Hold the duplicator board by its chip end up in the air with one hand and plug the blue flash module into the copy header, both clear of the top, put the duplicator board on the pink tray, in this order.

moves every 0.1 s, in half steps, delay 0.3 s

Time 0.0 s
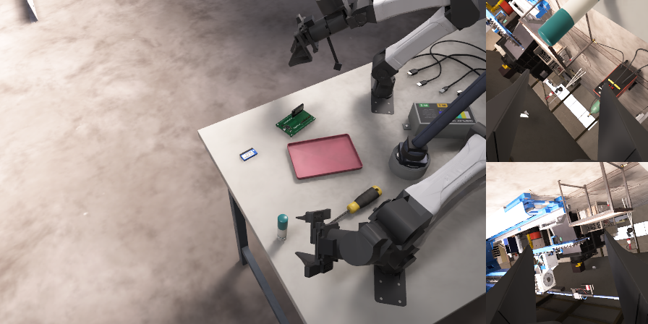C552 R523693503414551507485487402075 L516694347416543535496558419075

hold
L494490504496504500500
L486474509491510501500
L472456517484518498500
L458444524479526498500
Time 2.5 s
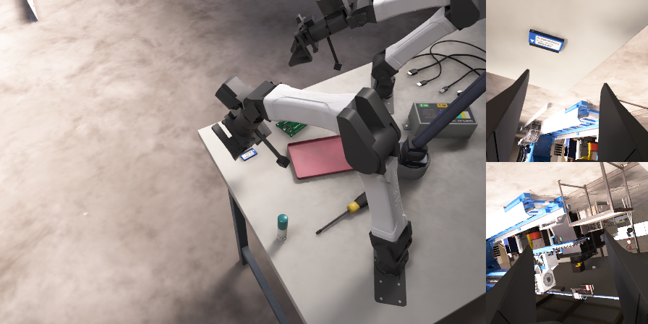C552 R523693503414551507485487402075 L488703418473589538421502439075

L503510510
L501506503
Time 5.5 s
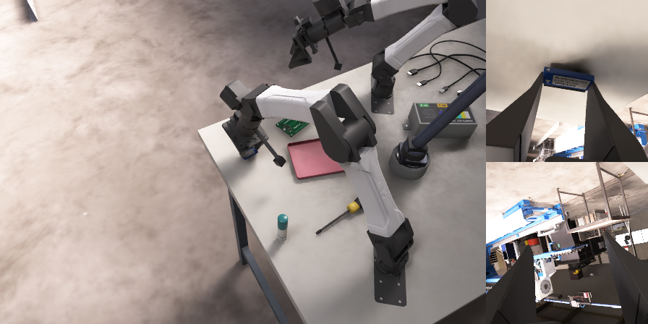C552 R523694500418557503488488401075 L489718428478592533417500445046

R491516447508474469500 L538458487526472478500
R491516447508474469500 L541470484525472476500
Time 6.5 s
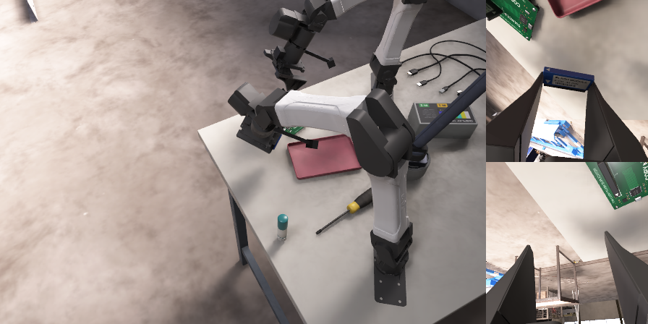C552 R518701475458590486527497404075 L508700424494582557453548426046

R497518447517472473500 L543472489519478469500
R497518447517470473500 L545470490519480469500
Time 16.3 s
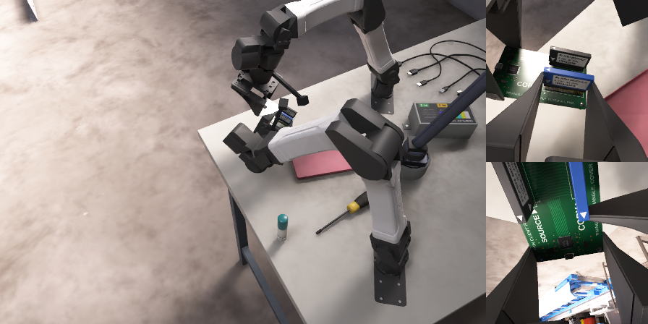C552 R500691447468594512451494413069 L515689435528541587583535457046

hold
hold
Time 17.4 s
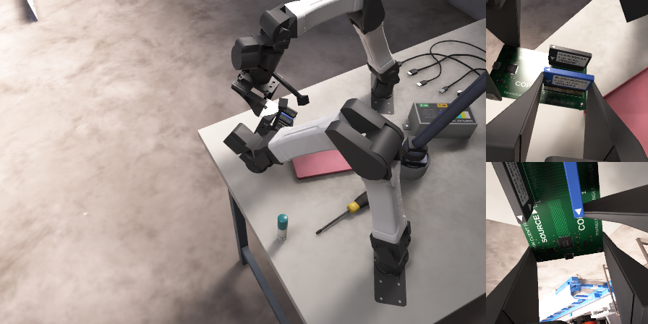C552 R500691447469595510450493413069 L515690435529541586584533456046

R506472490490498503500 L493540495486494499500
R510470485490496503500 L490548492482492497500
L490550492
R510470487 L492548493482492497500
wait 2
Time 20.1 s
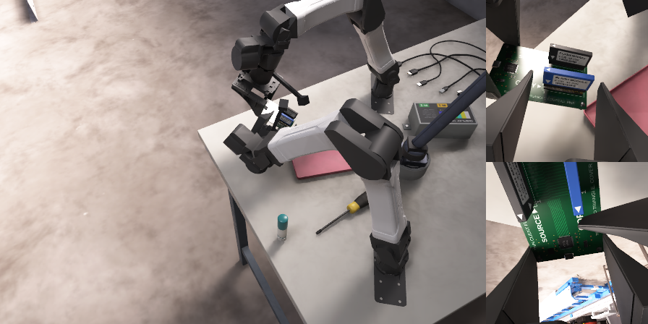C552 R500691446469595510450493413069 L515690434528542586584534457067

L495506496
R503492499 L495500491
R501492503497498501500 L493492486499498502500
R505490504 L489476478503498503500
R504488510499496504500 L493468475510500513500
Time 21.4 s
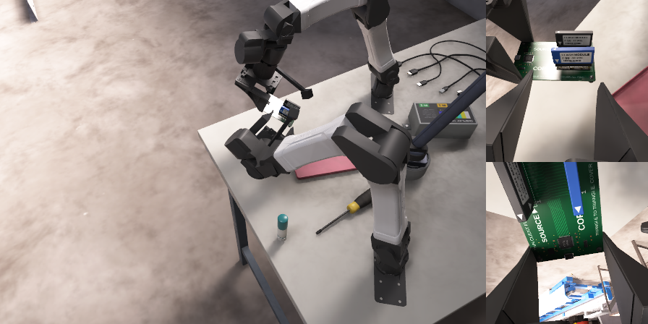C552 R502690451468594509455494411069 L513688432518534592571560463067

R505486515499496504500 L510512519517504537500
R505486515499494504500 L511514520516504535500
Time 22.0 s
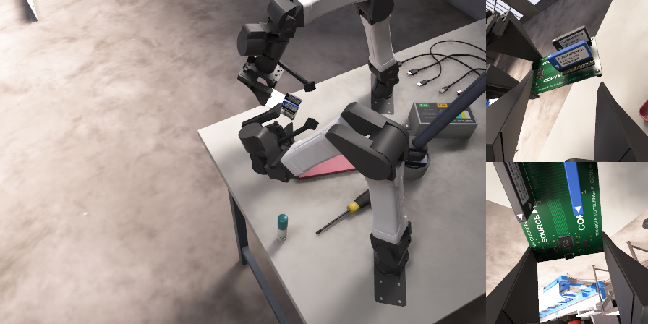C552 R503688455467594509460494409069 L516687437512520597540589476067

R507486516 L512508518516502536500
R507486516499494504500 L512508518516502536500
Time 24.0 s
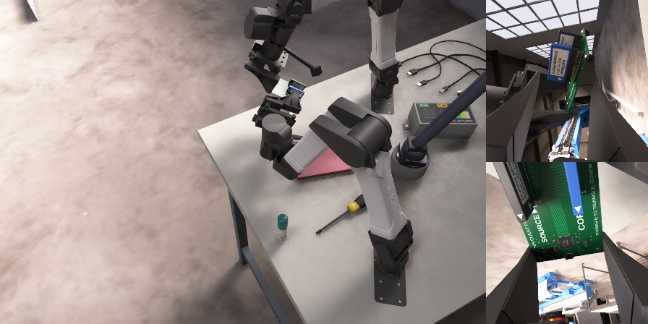C552 R507685464464593507470495405069 L522686450513494599462592510054

L505510526
L503508519
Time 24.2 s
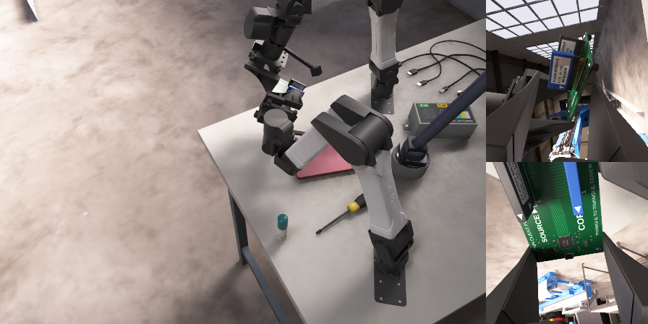C552 R507685464464593507470495405069 L523685454512494599461591510054

hold
hold
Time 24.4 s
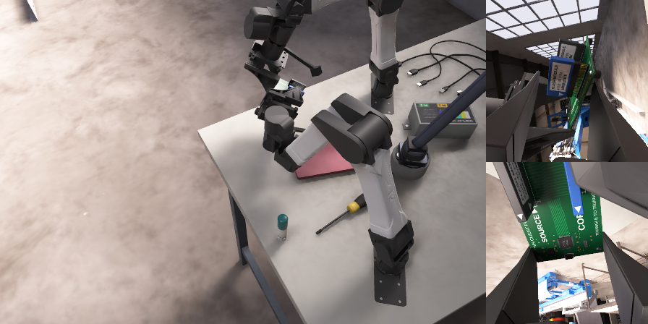C552 R507685464464593507470495405069 L523685456512494599461592510054

hold
L500508506498498499472
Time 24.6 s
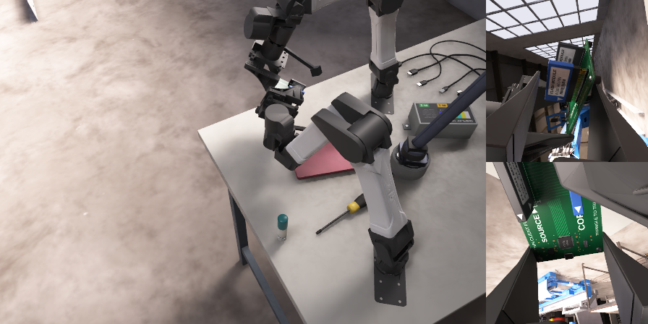C552 R507685464464593507470495405069 L524686457512495599461592510054

hold
hold
L500506504500500500500
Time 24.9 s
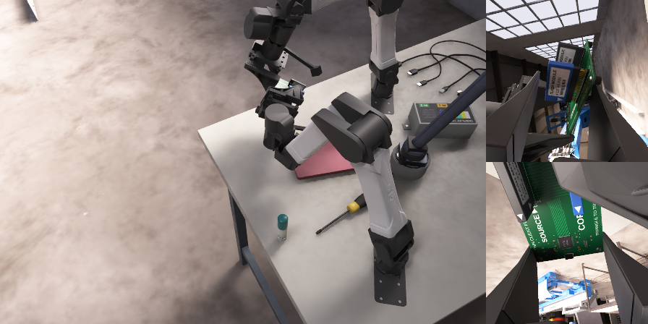C552 R507685464464593507470495405069 L524685457512495599461592510054

hold
hold
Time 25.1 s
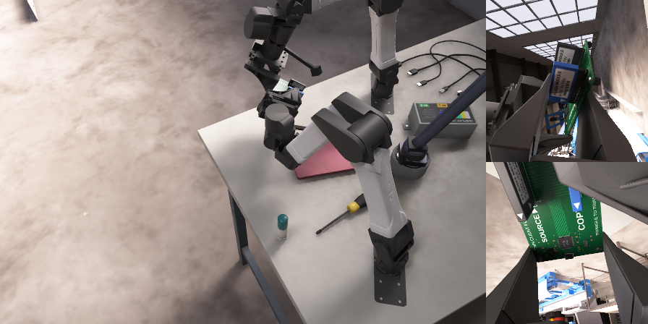C552 R507685464464593507470495405069 L523686457512495599461592509031

L500504504498500499506
hold
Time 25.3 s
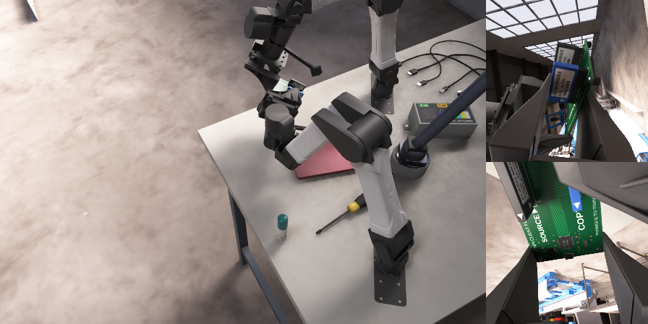C552 R507685464464593507470495405069 L523686457512495599461592510031

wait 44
L499504504499500497521
hold
hold
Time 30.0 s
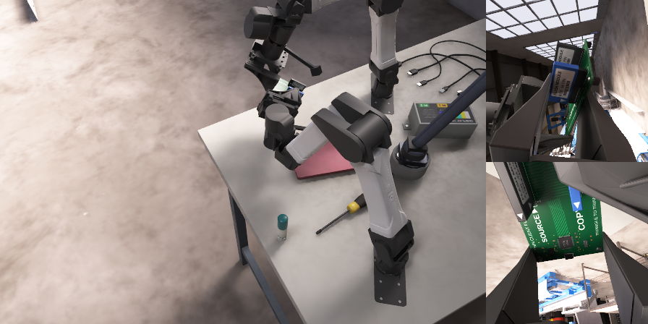C552 R507685464464593507470495405069 L523686458512495599461592510031

hold
L499502493500500500500
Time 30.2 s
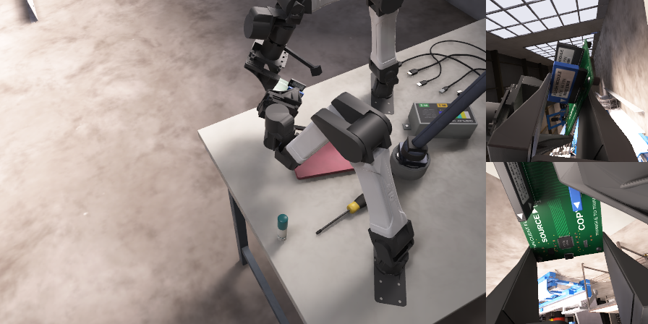C552 R507685464464593507470495405069 L523686457512495599461592510044

L496496473502500501500
L496492455502502501500
L489490442
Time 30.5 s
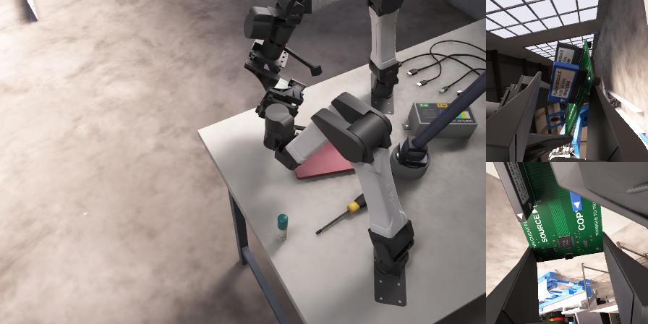C552 R507685464464593507470495405069 L523686458512495599461592510052

L489486452
L494486472
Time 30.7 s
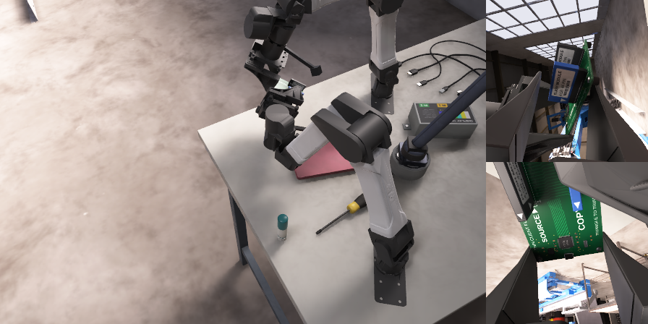C552 R507685464464593507470495405069 L523686456512494599461591510052

hold
hold
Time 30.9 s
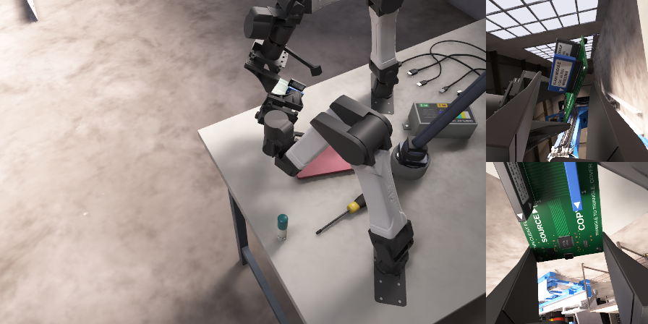C552 R507685464464593507470495405069 L522686451512495599462592510052

hold
L482482480500492504500
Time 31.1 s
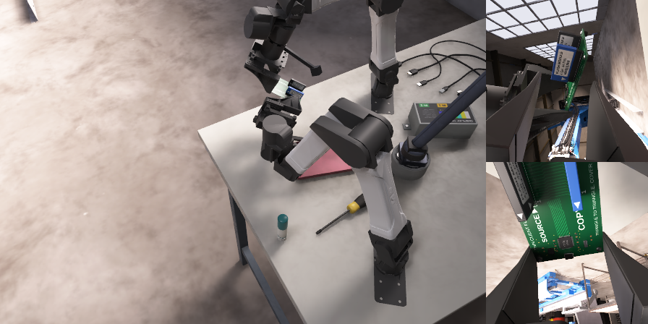C552 R507685464464593507470495405069 L521686448512495599461592510052

L463470464499484508500
L443460443497476512500
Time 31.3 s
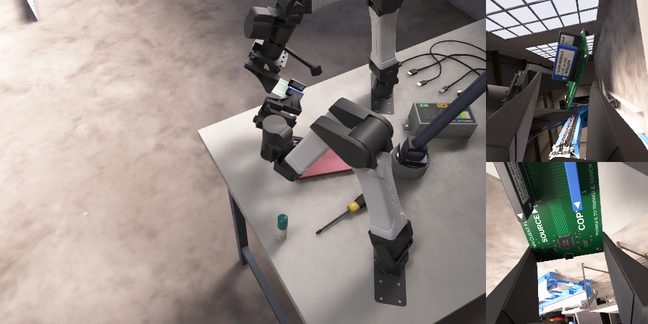C552 R507685464464593507470495405069 L521686448512495599461592510052

R501494496499498502500 L433458430495472513500
R510508485500496496500 L430464416492468514500
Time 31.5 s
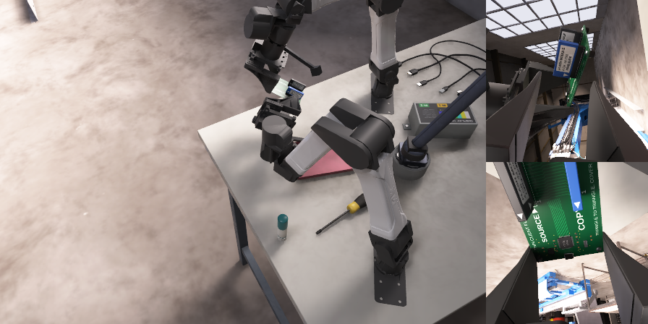C552 R507685464464593507470495405069 L519685446510495599460591508052

R521526470498492488500 L430466405490466513500
R534544442497484480500 L440470398490466513500
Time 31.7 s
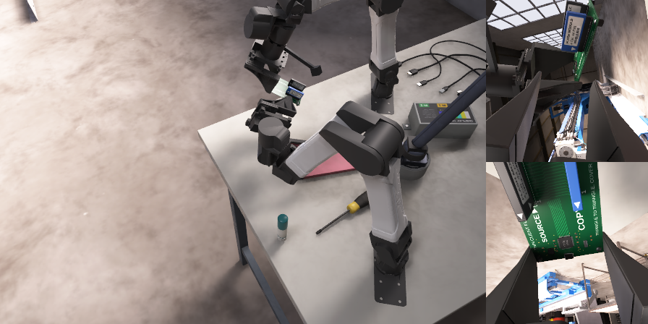C552 R507685464464593507470495405069 L513681440501496600455589504052

R545556421496478473500 L448472393488466513500
R554562408497474471500 L457476386486464514500
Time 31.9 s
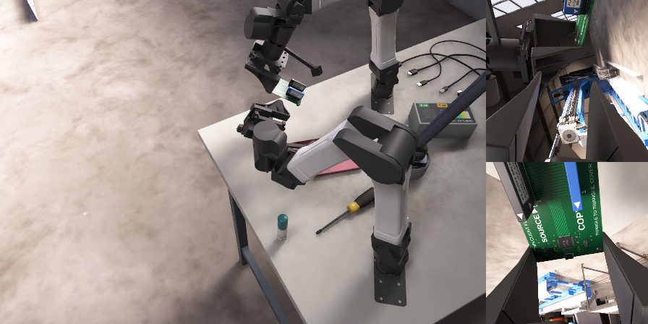C552 R508686462465594506471495404069 L506677432491499600451587496052

R558558405496474473500 L466480387485462511500
R559556407498474473500 L479488386484462509500
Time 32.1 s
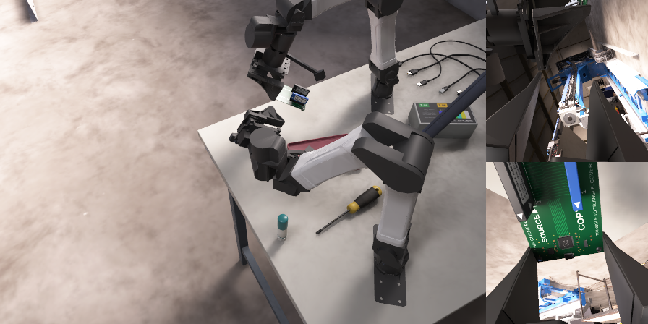C552 R511689457470595503476496403069 L500674422480501598448585488052

R561558408499476471500 L487496383482464508500
R560556410500476472500 L499504385483466506500
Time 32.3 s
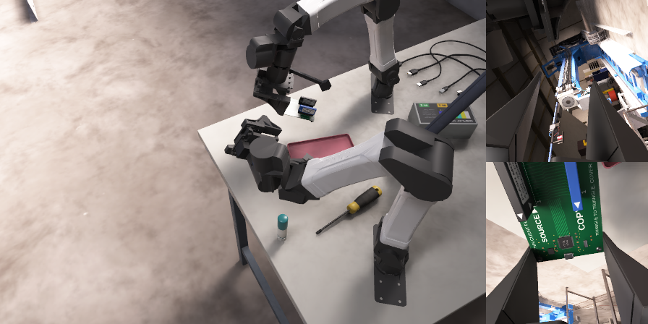C552 R516695447479598500485497401069 L496672411468505594446581478052

R556550415502478475500 L506510395483466504500
R550542429502482479500 L514514411484472502500
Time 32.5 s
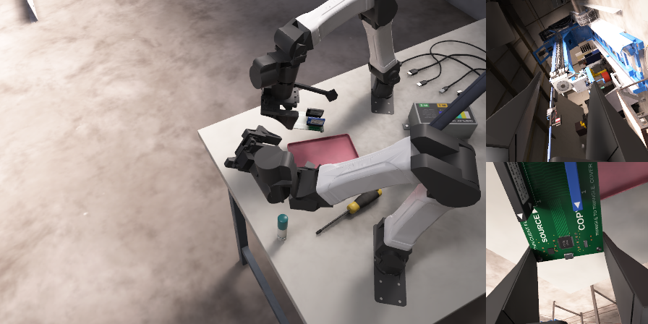C552 R521701439488599498494497400069 L493670400456508589447578466052

R544534444500486483500 L515514426487478501500
R529520466 L512512455492486499500
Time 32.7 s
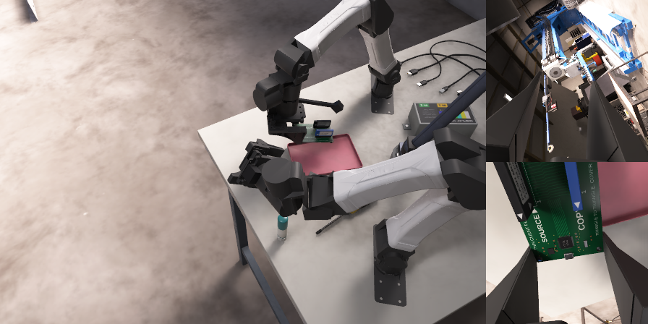C552 R527706430497600497501497400069 L493670389446512583450574456052

hold
R507502492499498497500 L504506495
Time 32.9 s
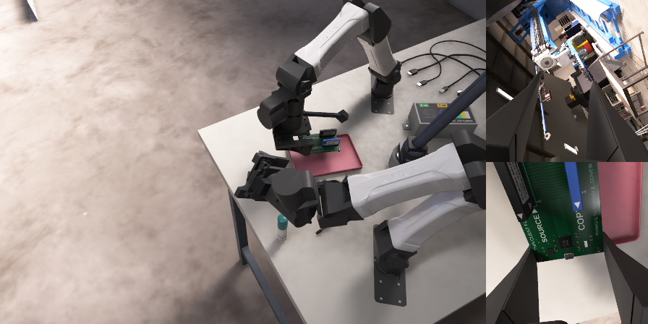C552 R531710424503600498507498400069 L494671381438516577453571448052

hold
hold
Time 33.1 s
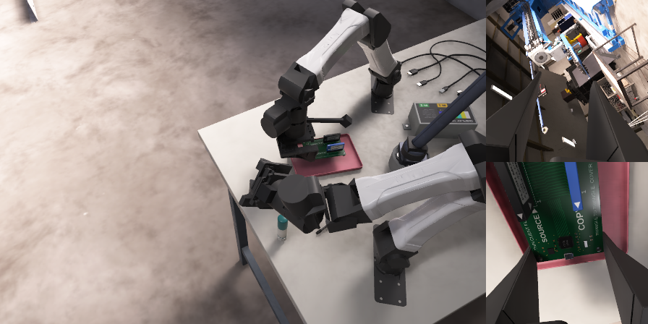C552 R533712422505600498509497400069 L495672377435517574455570445052

R503512499
R502522501
R506532502501500496500
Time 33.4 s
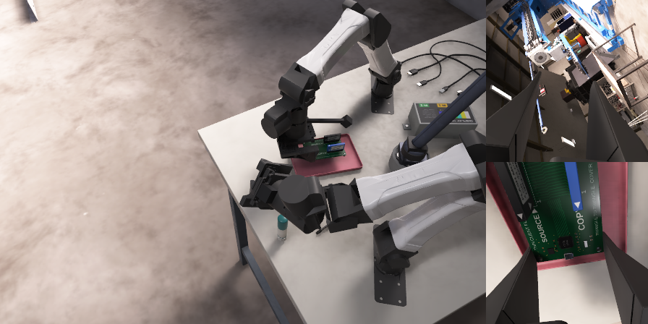C552 R533711421505600498510497401069 L495672377435517574455570445052

R507538503
R506538502
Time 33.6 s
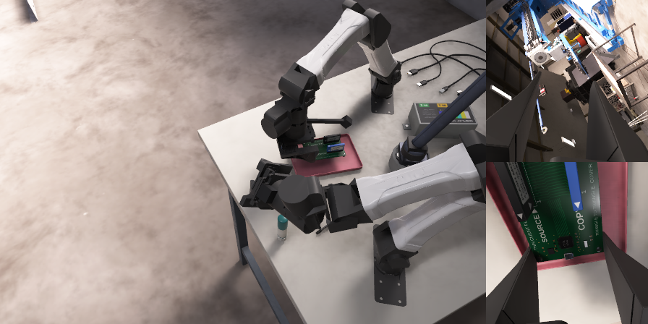C552 R533712421504600497509497400069 L495672377435517574455570445052

R506532502
R504526501
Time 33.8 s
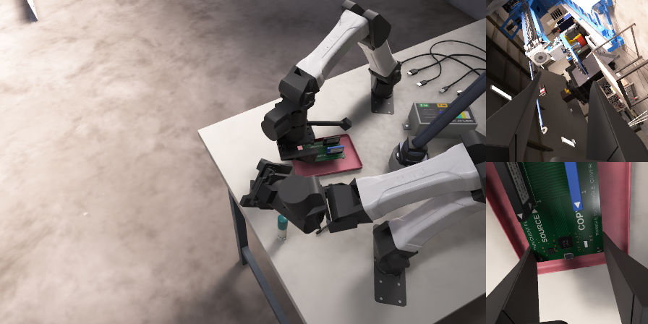C552 R533715421504600497509497400069 L495672377435517574455570445052

R506522502
R506520502
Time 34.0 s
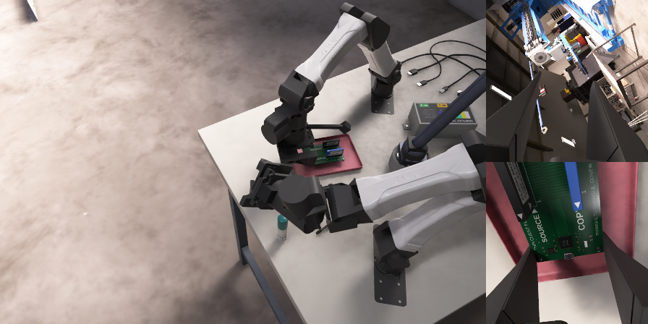C552 R533718421505600498509497400069 L495672377435517574455570445052

R503522503501500496500
hold
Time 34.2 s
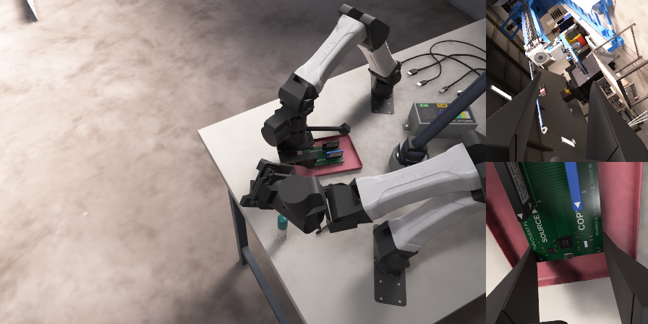C552 R533719421505600498509497400069 L495672377435517574455570445052

hold
R503522503501500496510
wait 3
